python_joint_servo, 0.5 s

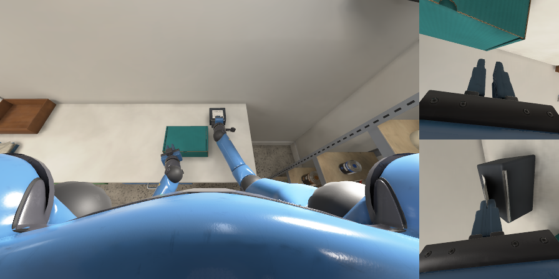R joints -22 11 70 -46 -29 -37, 660 -59 115, 88 -1 -47, -47 1 -88, 0. L joints -22 -31 122 -47 -52 59, 411 220 176, 80 30 -53, -35 94 0, 17. Torso joints 811. Base. Head 0 63. Camera 93 0 897, 46 0 -89, 0 -100 0
right.servo_j([-0.392, 0.194, 1.220, -0.801, -0.499, -0.637])
right.gripper.move(0.000)
left.servo_j([-0.384, -0.536, 2.130, -0.812, -0.908, 1.026])
left.gripper.move(0.017)
torso.move(0.811)
base.move(0.000, 0.000, 0.000)
head.move(0.000, 1.098)

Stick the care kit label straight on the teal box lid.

right.servo_j([-0.377, 0.207, 1.294, -0.622, -0.580, -0.830])
right.gripper.move(0.002)
